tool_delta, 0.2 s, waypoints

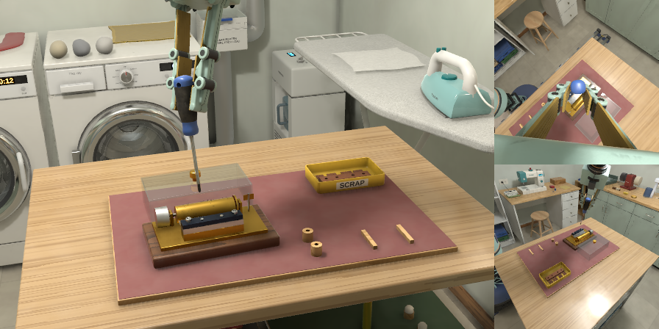R -110 364 1093, -13 90 -41, -77 16 61, 32. Camera 652, -1 41 91, 100 3 0

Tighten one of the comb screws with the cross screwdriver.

R524489513497492471468
